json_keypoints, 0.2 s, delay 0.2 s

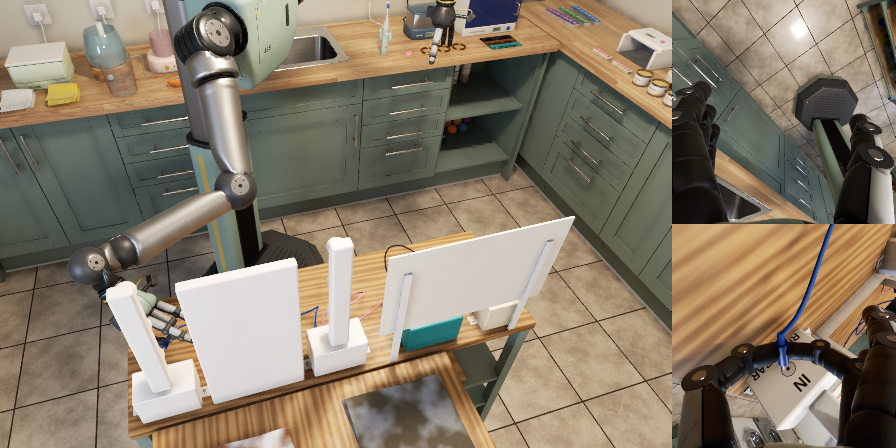R 234 -749 55, 64 -2 -77, 74 28 61, 4, tips 0 -13 128, 23 79 145, 0 9 130, -23 84 143. L 501 417 276, 0 0 -100, 0 -100 0, 126, tips 0 76 145, 23 -74 147, 0 -74 147, -23 -74 147. Base. Camera 787 -1162 994, -27 67 -70, 92 39 1
{"right": {"points": [157.6, -747.0, 147.0, 225.3, -752.6, 47.3, 243.3, -745.8, 62.1], "thumb": [0.0, -13.1, 128.2], "index": [23.0, 78.5, 145.0], "middle": [0.0, 8.9, 130.3], "ring": [-23.0, 84.2, 143.0]}, "left": {"points": [501.3, 417.3, 396.0, 501.0, 344.1, 276.0, 501.0, 490.2, 275.9], "thumb": [0.0, 75.7, 144.9], "index": [23.0, -74.1, 146.5], "middle": [0.0, -74.1, 146.5], "ring": [-23.0, -74.1, 146.5]}, "base": [0.0, 0.0, 0.000]}

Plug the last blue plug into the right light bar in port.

{"right": {"points": [154.2, -789.6, 124.3, 233.5, -770.2, 35.8, 245.1, -762.3, 50.1], "thumb": [0.0, 0.9, 119.1], "index": [23.0, 78.3, 145.2], "middle": [0.0, -14.1, 113.3], "ring": [-23.0, 88.8, 139.9]}, "left": {"points": [501.1, 417.0, 396.0, 501.0, 343.8, 276.0, 501.0, 489.9, 275.9]}, "base": [0.0, -0.1, 0.000]}
